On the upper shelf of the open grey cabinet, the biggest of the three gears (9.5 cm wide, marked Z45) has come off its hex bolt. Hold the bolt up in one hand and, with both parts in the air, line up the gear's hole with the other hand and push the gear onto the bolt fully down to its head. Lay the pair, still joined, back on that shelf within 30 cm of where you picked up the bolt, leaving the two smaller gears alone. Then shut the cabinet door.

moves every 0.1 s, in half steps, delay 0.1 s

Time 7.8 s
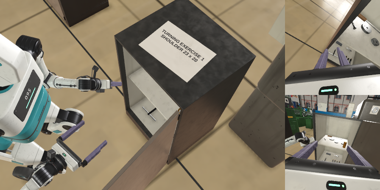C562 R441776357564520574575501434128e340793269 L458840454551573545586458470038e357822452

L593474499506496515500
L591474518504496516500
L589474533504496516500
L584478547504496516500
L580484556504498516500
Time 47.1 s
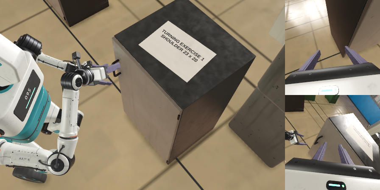C562 R461749423546560566588457477051e417750318 L437864483565571526538499408106e323799486

hold
hold
hold
hold
hold
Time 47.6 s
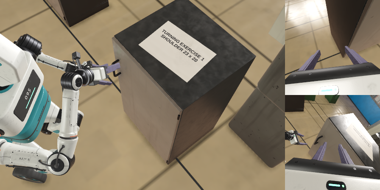C562 R461749423546560566588458477051e417750318 L437864483565571526538499408106e323799486

done
